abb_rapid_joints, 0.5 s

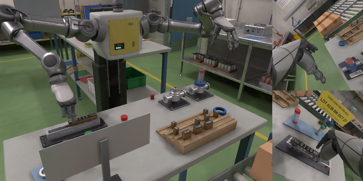R joints 33 106 -63 127 44 -34 68, 514 -495 75, -1 0 -100, 100 -6 -1, 14, tips 15 29 134, 16 72 135, 7 47 77, -11 43 70. L joints 51 67 -22 127 65 -99 57, 598 310 273, 0 0 -100, -100 0 0, 104, tips 9 10 133, 25 -112 135, 7 -113 135, -11 -113 131. Torso joints 693. Base. Camera 1262 -680 548, -75 50 -44, 56 83 -1
T_ROB_R: MoveAbsJ [33.3,106.4,-62.6,127.5,44.5,-33.5,68.4], vmax, fine, tool0;
T_ROB_R: g_MoveTo 13.9;
T_ROB_R: Set_thumb [15.1,29.4,134.4];
T_ROB_R: Set_index [16.1,72.2,135.5];
T_ROB_R: Set_middle [6.6,46.8,77.2];
T_ROB_R: Set_ring [-10.9,43.3,69.9];
T_ROB_L: MoveAbsJ [51.2,67.4,-22.1,127.4,65.0,-98.9,56.9], vmax, fine, tool0;
T_ROB_L: g_MoveTo 103.7;
T_ROB_L: Set_thumb [8.8,9.9,133.1];
T_ROB_L: Set_index [24.9,-112.5,134.8];
T_ROB_L: Set_middle [6.5,-112.6,135.3];
T_ROB_L: Set_ring [-11.3,-113.2,131.3];
Set_torso [692.8];
Set_base [0.0,0.0,0.0];

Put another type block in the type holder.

T_ROB_R: MoveAbsJ [43.9,97.0,-56.0,128.0,55.6,-51.6,63.4], vmax, fine, tool0;
T_ROB_R: g_MoveTo 13.1;
T_ROB_R: Set_index [15.9,71.1,135.3];
T_ROB_R: Set_middle [6.3,47.2,79.2];
T_ROB_R: Set_ring [-11.0,43.5,70.2];
T_ROB_L: MoveAbsJ [51.2,67.4,-22.2,127.3,65.0,-98.8,56.9], vmax, fine, tool0;
Set_base [0.0,0.1,0.0];
